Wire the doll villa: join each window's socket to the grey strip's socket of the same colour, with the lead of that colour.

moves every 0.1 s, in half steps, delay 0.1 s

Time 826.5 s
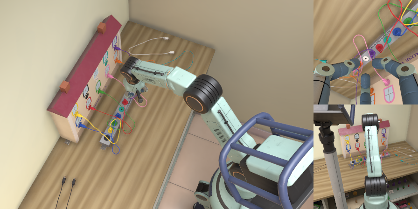C561 R486852461506597523400504508025t500480647i518510646m482510647e544753399

R490512456511440470500
R490512456511440470500
R488512454513440469500
R490512453513440469500
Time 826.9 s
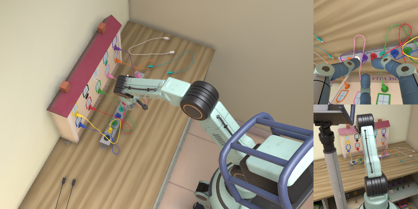C561 R484854452514592537410527465025t500480647i518510646m482510647e540753392

R490514453513442469500
R488514454514442467500
R488514454512442466500
R488514454514444467500
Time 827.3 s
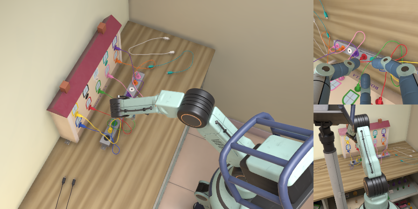C561 R482857443515585551438548438025t500480647i518510646m482510647e538753386

R489514457514446467500
R491512464513454472500
R491510470511464478500
R492510475508474484500
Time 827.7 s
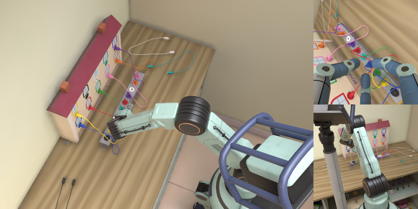C561 R480859435512576564476565428025t500480647i518510646m482510647e534753380

R492510478504482488500
R496506486502492494500
hold
R500500500500500500500
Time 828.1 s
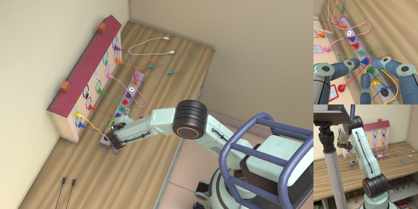C561 R478861431510573568489569428025t500480647i518510646m482510647e533754377

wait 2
B500502500
B500505500
B500509500
B501513500
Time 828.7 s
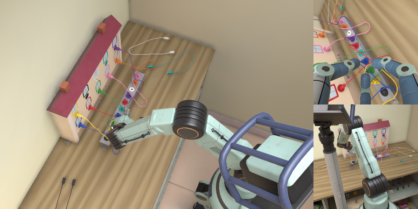C561 R478861430510573568489568428025t500480647i518510646m482510647e532754375

B501516500
B501519500
B501523500
B501526500
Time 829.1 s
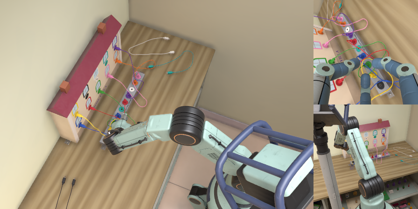C561 R475861425510573568489568428025t500480647i518510646m482510647e529754370

B501529500
B501531500
B501533500
B501535500
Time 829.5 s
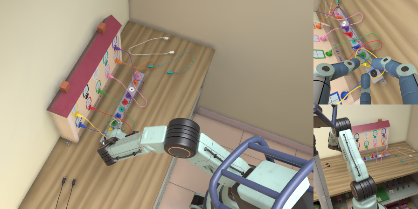C561 R470861412510573568489568428025t500480647i518510646m482510647e523754356

B502537500
B502537500
B501538500
B501538500
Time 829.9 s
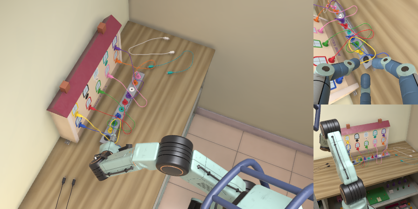C561 R463861397510573568489568428025t500480647i518510646m482510647e516754341

B502539500
B502538500
B502538500
B501537500
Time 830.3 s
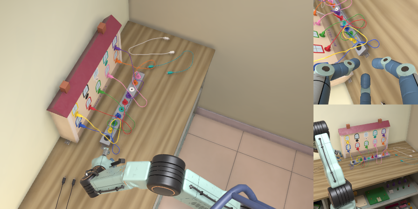C561 R456861382510573568489568428025t500480647i518510646m482510647e509754326

B501536500
B501534500
R500500500 B501531500
B501529500
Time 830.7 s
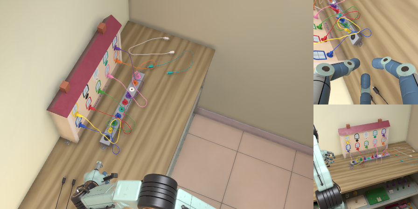C561 R450861368510573568489569428025t500480647i518510646m482510647e504754312

B501527500
B501524500
B501521500
B501518500
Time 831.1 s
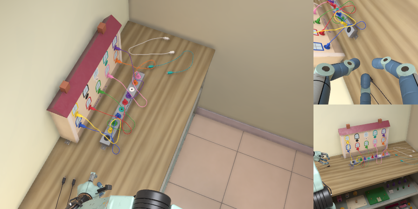C561 R445860357510573568489569428025t500480647i518510646m482510647e499754302

B501515500
B501511500
B500507500
hold
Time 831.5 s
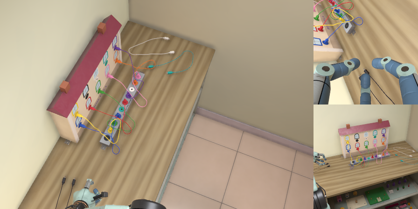C561 R443860352510573568489569428025t500480647i518510646m482510647e497754298

hold
hold
hold
hold
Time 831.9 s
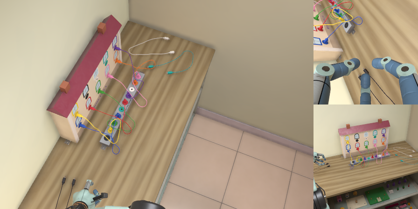C561 R443861352510573568489568428025t500480647i518510646m482510647e497754297

hold
hold
R477514507
R449532512
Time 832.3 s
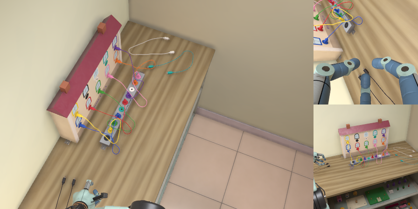C561 R441861352510573568489568428025t500480647i518510646m482510647e496756298

R431548518
R424558523
R427568526
R434574526
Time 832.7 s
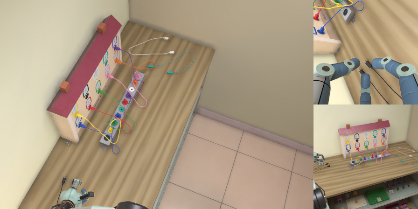C561 R427872356511573567489568428025t500480647i518510646m482510647e487767300

R451570525
R469564522
R483552517
R493540512
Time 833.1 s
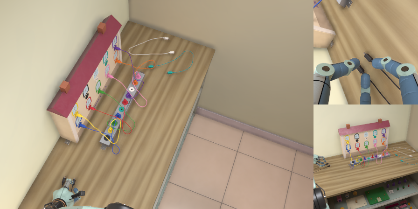C561 R418887362511573567489568428025t500480647i518510646m482510647e477787304

R498522506
R500508503
hold
hold
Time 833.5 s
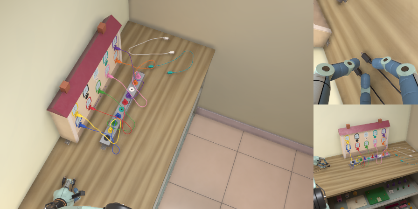C561 R418890362510573568489568428025t500480647i518510646m482510647e476790304

R498512519499502502500
R495526535499506502500
R498534537500506500500
R500532528
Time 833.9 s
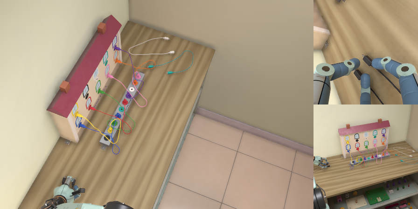C561 R417895368512573567487568428025t500480647i518510646m482510647e475795308

R500528518500502500500
R501522511
R501512506
Rm500501500
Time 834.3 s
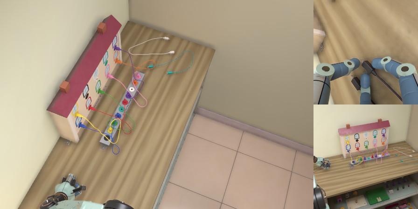C561 R417899371513573567486568428024t500480647i518510646m483509646e474800309

Ri500501501
hold
Rt500505500i496499501m504499500
R503504500
R502506501t500505500i496499500m504499500
R500504500t500505500i496499500m504499500
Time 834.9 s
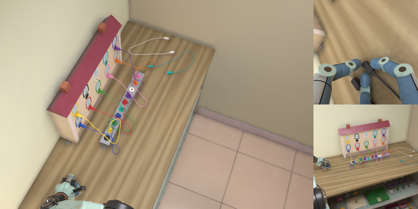C561 R417899371513573567486568428016t500484647i514507646m486507646e474800309

Ri496499501m504499501
Rt500501499i499501500m501501500
R500500500t500504497i493498496m507498496
R502494501t500509495i487494492m513494492
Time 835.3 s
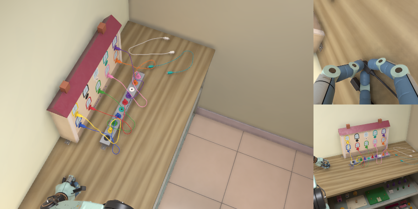C561 R417899371513573567486568428011t500488646i513506647m487506647e474800309

R500484500t500513493i481491488m518491488
R500476500t500516490i475488482m525488482
R500474500i475489482m525489482
R500482500t500513492
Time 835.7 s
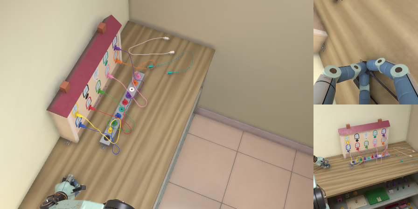C561 R417896371513573567486568428003t500494643i511503645m489503644e475797309

Ri476490483m524490483
R500500500i475490483
hold
R502496501499502502500t500515490i472488479m528488479
R502472507492508509500t500518488i469487475m531487475
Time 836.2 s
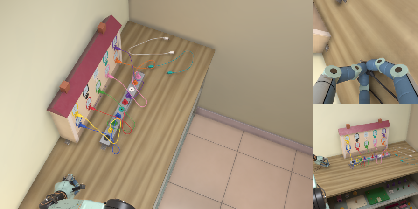C561 R417894371513574566485568428003t500494643i511503645m489503644e475796309

R505442517483514517500t500518487i468486474m532487474
R510416532475522524500
R516404544469528529500
R520400555465530533500t500517488i468487473
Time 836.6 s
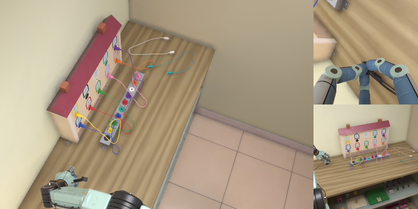C561 R419878376509585551464551422002t500495642i511503644m489503644e483782315

R523404563465530533500
R529412572463530532500m532487474
R531420582465530533500
R537438590465530533500
